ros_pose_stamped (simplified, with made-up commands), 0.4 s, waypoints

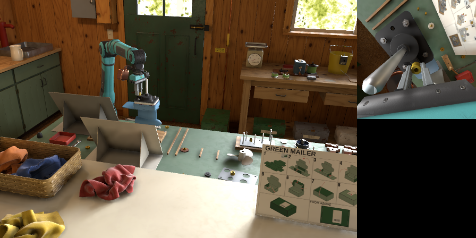R 571 474 299, 0 -1 -100, 94 -34 0, 23. Base. Camera 2327 1118 967, -89 -20 -41, -22 97 2
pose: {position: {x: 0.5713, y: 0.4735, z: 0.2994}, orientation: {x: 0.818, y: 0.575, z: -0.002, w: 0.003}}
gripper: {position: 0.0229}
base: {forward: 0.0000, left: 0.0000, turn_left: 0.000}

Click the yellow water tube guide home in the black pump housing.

pose: {position: {x: 0.5726, y: 0.4744, z: 0.2986}, orientation: {x: 0.818, y: 0.575, z: -0.003, w: 0.003}}
gripper: {position: 0.0146}
base: {forward: -0.0001, left: -0.0002, turn_left: 0.000}
